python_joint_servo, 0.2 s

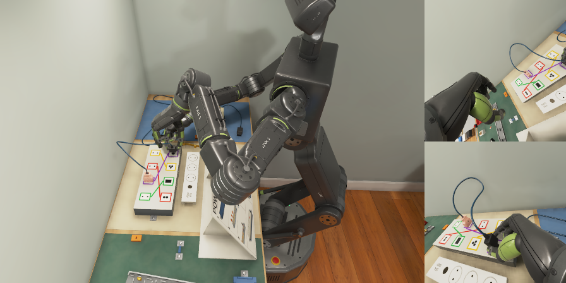R joints 37 8 -59 82 51 -36 50, 462 179 878, -27 76 -59, 95 31 -3, 12, tips 15 28 124, 16 65 126, 6 45 62, -10 43 56, -22 42 51. L joints 122 83 -97 134 75 -103 59, 348 378 1123, -16 18 -97, -94 -34 9, 29, tips 15 -16 124, 15 -77 125, 6 -44 74, -9 -40 66, -21 -39 59. Torso joints 460. Base. Camera -10 941 1768, 26 -67 -70, -93 -37 1
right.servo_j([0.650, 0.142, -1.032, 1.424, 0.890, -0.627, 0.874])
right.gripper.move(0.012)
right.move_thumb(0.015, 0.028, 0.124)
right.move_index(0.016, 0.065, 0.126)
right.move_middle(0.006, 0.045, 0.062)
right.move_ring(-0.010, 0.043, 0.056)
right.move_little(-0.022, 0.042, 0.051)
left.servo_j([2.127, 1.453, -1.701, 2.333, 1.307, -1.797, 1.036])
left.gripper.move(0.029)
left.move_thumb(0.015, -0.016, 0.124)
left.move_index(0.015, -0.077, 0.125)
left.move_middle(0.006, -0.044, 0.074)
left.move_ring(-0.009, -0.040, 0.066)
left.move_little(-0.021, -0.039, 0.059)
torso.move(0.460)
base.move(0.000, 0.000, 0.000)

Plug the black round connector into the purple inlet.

right.servo_j([0.649, 0.143, -1.032, 1.422, 0.889, -0.628, 0.874])
right.gripper.move(0.000)
right.move_thumb(0.015, 0.037, 0.122)
right.move_index(0.017, 0.055, 0.123)
right.move_middle(0.006, 0.045, 0.063)
right.move_ring(-0.011, 0.043, 0.056)
right.move_little(-0.021, 0.041, 0.052)
left.move_middle(0.006, -0.044, 0.075)
left.move_ring(-0.010, -0.041, 0.066)
